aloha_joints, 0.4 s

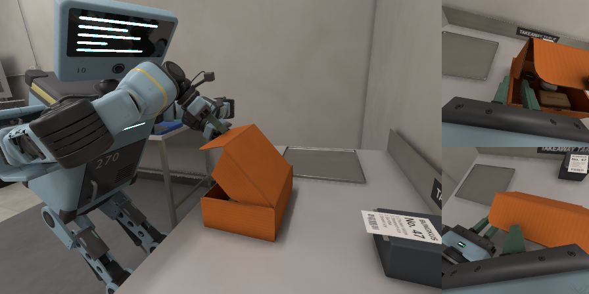R joints 131 16 -75 111 -114 86 64, 508 55 222, 57 34 -75, 52 -86 1, 0. L joints 117 45 -84 139 -154 93 86, 530 146 151, 89 -5 -46, -6 -100 0, 25. Torso joints 313. Base. Camera 794 -556 376, -42 86 -30, 91 41 -8
[2.039, 0.778, -1.458, 2.420, -2.695, 1.617, 1.504, 0.23, 2.294, 0.272, -1.305, 1.937, -1.987, 1.494, 1.115, 0.00, 0.313, 0.000, 0.000, 0.000]

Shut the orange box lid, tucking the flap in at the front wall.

[2.133, 1.073, -1.383, 2.417, -2.296, 1.212, 1.133, 0.21, 2.300, 0.272, -1.308, 1.930, -1.982, 1.491, 1.111, 0.00, 0.311, 0.000, 0.000, 0.000]
